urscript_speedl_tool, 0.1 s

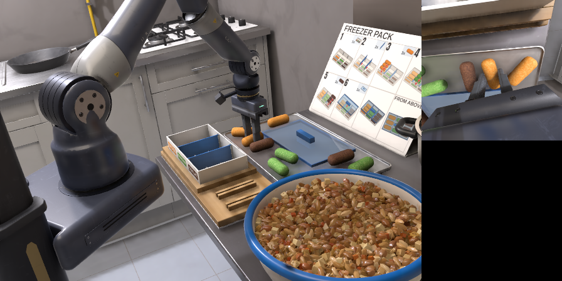R 46 554 1173, 0 100 0, -56 0 83, 29. Base. Camera 1347, -6 43 90, 99 14 0

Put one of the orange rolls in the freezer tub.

speedl(in_tool([0.000, 0.000, -0.126, 0.00, 0.00, 0.00]), a=5)
rq_move(209)
set_base([0.000, 0.000, 0.00])
